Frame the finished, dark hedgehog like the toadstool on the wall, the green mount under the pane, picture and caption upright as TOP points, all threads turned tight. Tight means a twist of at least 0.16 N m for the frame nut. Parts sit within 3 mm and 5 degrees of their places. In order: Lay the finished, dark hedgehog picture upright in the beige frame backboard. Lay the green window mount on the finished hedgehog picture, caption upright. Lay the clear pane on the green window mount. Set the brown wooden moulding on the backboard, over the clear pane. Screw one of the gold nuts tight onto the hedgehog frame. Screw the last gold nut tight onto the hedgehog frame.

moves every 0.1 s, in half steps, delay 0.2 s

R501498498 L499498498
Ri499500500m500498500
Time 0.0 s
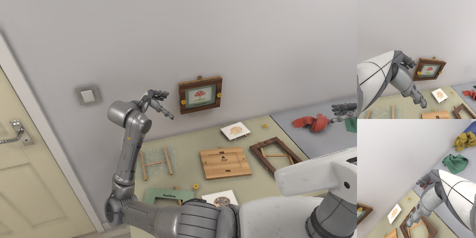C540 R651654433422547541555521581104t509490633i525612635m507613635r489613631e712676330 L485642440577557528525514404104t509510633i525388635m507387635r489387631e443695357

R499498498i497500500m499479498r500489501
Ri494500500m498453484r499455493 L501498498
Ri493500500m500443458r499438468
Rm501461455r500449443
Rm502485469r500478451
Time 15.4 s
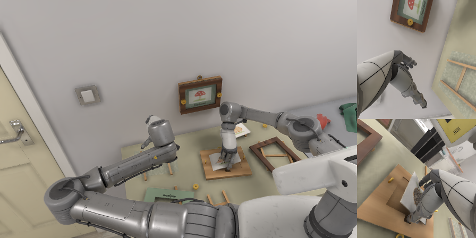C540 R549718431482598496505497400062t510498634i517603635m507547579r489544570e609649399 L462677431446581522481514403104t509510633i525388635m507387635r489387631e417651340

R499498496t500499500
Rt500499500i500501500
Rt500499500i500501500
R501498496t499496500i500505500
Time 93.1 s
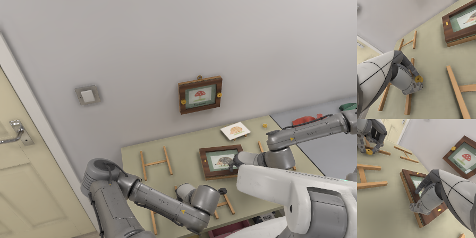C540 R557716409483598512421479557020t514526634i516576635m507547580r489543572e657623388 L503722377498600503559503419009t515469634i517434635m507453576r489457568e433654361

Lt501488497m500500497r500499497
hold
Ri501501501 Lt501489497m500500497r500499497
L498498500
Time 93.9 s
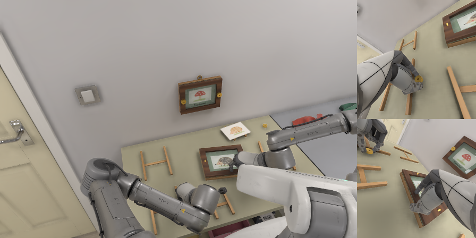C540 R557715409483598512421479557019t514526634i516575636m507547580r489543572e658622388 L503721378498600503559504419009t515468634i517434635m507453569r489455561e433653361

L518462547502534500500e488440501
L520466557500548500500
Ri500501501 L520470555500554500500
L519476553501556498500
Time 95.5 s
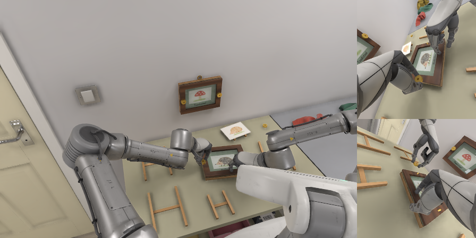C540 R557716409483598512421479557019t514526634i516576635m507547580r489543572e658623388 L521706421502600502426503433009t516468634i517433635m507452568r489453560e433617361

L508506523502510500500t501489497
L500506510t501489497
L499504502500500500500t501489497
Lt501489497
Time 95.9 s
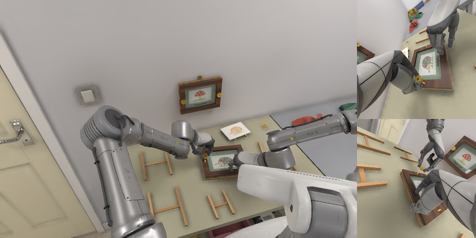C540 R557716409483598512421479557020t514526634i516576635m507547580r489543572e657623388 L524707428503600502417504444009t516468634i517433635m507452568r489453560e447606366

Lt501489497
Ri501501502 L498500499t501489497
L498504499t501488497
L498512500499500502500t501488497
L500518502497500503500t501489497
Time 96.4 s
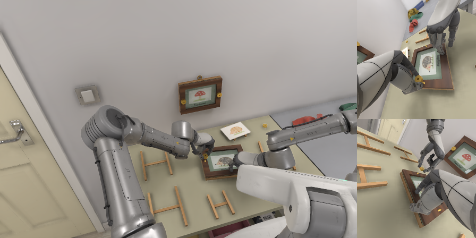C540 R557715409483598512421479557019t514526634i516576635m507547580r489543572e658622388 L524707429503600502417504444009t516468634i517433635m507452568r489453560e448606366

L500518502495500503500t501489497
Ri500502500 L500518498497500503500t501489497
L500512500t501488497
L496510499t501488497
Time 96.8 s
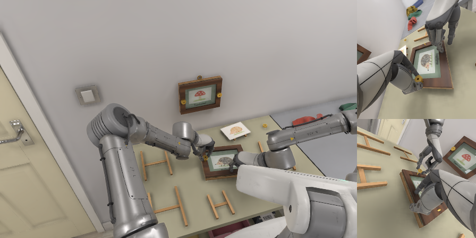C540 R557715409483598512421479557019t514526634i516575636m507547580r489543572e658622388 L524710429501600500417501444009t516468634i517433635m507452568r489453560e454605368

L498510499t501489497
L500510498t501489497
Lt501489497
Lt501489497
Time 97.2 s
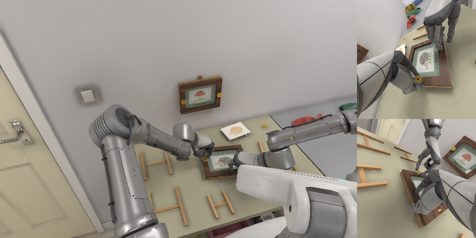C540 R557715409483598512421479557019t514526634i516575635m507547580r489543572e658623388 L524713429501600500417500444009t516468634i517433635m507452568r489453560e453608368

Ri501501501 Lt501489497
Lt501489497
L497504497503500495500t500494499i501505499
L492506492509500487500t500499500i500500501
L489510488515500478500t500501500i500499500
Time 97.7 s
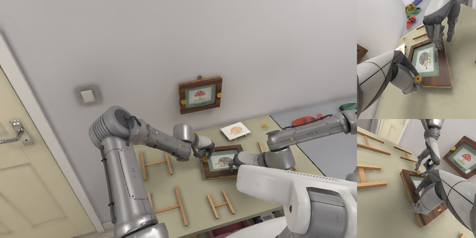C540 R557716409483598512421479557020t514526634i516576635m507547580r489543572e658623388 L524713429501600500417500444009t516468634i517433635m507452568r489453560e452608368

L491512488519500470500
L490512484520500472500t500502500i500501499
Ri500501501 L485512475516500475500t499502500i500501499
L482510469512500483500t499506500i501500499m500500501
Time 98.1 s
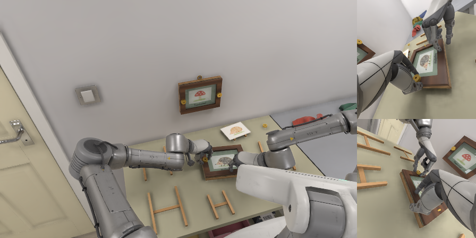C540 R557715410483598512421479557019t514526634i517575635m507547580r489543572e658623388 L523714427517598512419521445012t516468634i516428636m507452568r489453560e432632362

L477506465t499509500i501498499m500501506r500502505
L468504473t499506500i501500498m500502508r500503507
L458500490m500501508r500503507
L460500512m500500505r500501505
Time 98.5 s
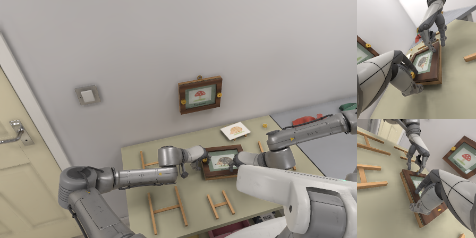C540 R557716409483598512421479557020t514526634i516576635m507547580r489543572e658623388 L521716421526595518421532447021t514475634i517422636m507452570r489454562e420650351

L469500532i499499500m500499503r500500504
L491500539i499499501m500500502
L517500535t500499500
L532500521
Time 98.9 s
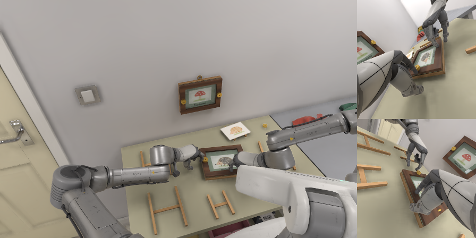C540 R557715409483598512421479557019t514526634i516575635m507547580r489543572e658623388 L513716424527595518422532447023t514477634i517422634m507453579r489457571e417646349

L536500503
L533500485
L524500471
L507500463i501503500
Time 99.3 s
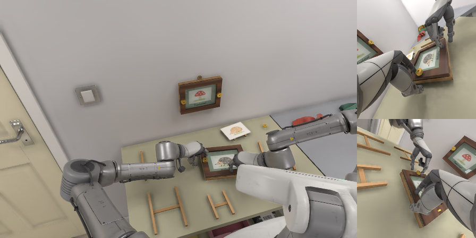C540 R557715409483598512421479557019t514526634i516575635m507547580r489543572e658622388 L518716428526595518422532447023t514477634i515421635m507453580r489457571e422646354

L491500463
L472500472i501506500
L458500488500500498500i501507499
L457502509i500507499
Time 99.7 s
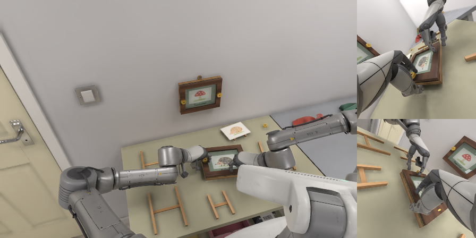C540 R557716409483598512421479557020t514526634i516576635m507547580r489543572e658623388 L520716421526595518422532447025t514476634i516418636m507453580r489457571e420650351

L467502533
L489500540i499499500
Ri501501501 L517498533i499497500
L532498519
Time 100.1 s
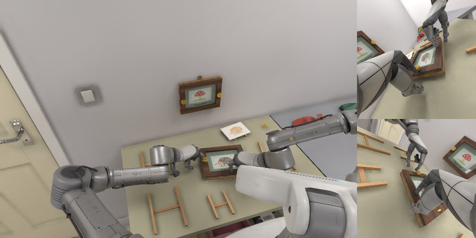C540 R557715409483598512421479557019t514526634i516575635m507547580r489543572e658623388 L513716424527594518422533447021t514477634i517425635m507453580r489457571e417646349

L536500503
L534500487i500497501
L524500473
L507500463i501502500
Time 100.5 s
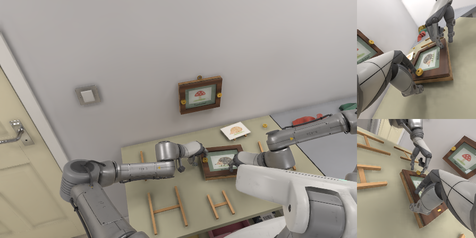C540 R557715410483598512421479557019t514526634i516575635m507547580r489543572e658622388 L519716428527595518422532447023t514476634i515420635m507453580r489457571e422646354

L490500461
Ri500501501 L474500471i501505499
L460500487i501506499
L457502509i500506499
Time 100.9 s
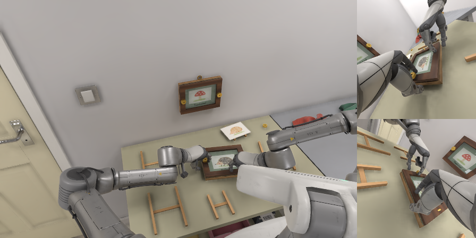C540 R557715409483598512421479557020t514526634i516576635m507547580r489543572e658623388 L520716421527595518422533447024t514476634i516418636m507453580r489457571e420651350

L465502532
L487502540i499500500
L515500535i499498500
L532498521
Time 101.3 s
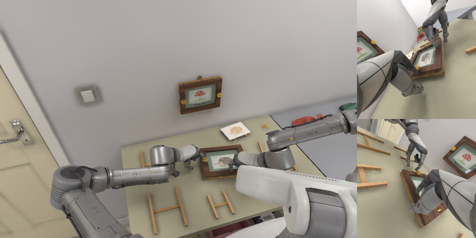C540 R557715409483598512421479557019t514526634i516575635m507547580r489543572e658623388 L513716424527594518422533447021t514477634i517424635m507453580r489457571e417646349

L538498505i500496501
L534498487
Ri501502501 L524500473
L510500465
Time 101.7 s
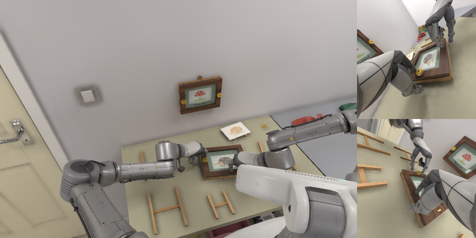C540 R557715409483598512421479557019t514526634i516575635m507547580r489543572e658622388 L519716428527595518422532447023t514476634i515420635m507453580r489457571e422646354

L492500461
L474500469i501505500
L459502485i500506499
L458502506i500505499
